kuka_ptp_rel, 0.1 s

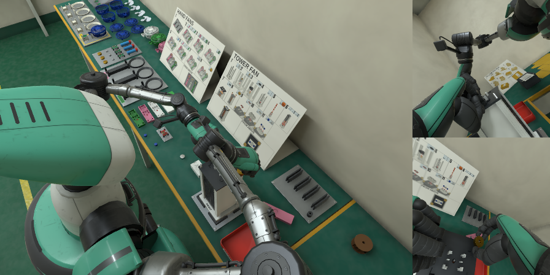R joints 132 41 -112 130 76 -82 102, 426 -91 250, -1 0 -100, 97 -25 -1, 21, tips 17 27 124, 24 64 126, 5 63 125, -10 42 56, -22 41 51. L joints 62 61 -66 121 147 -36 -77, 378 -1 241, 0 -71 -71, 2 70 -71, 0, tips 21 -44 80, 17 -48 125, 6 -43 75, -10 -40 66, -22 -39 60. Torso joints 247. Base. Camera 117 -419 985, 31 53 -79, 83 -55 -4

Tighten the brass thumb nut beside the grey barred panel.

R: PTP_REL {A1 0.32, A2 4.07, A3 -0.86, A4 0.37, A5 0.81, A6 7.51, A7 -13.42}
R: GRIP(34.2)
R: SET_middle({middle_x 1.0, middle_y 0.6, middle_z 0.1})
R: SET_ring({ring_x 0.0, ring_y 1.0, ring_z 3.0})
R: SET_little({little_x 0.2, little_y -1.2, little_z 4.5})
L: PTP_REL {A1 0.06, A2 0.10, A3 0.07, A4 0.09, A5 0.06, A6 -0.02, A7 0.04}
